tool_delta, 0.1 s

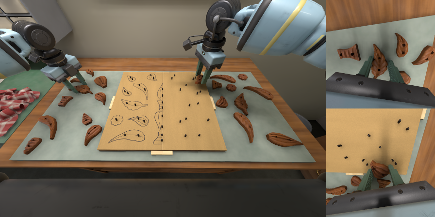R 163 305 379, 0 100 0, -26 0 97, 45. L -385 351 369, 1 100 0, 36 0 93, 43. Base. Head 0 55. Camera 379, 0 82 57, 100 0 0

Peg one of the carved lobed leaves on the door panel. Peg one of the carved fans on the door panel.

R542539500499500496490 L500500500500500500490 B500500500
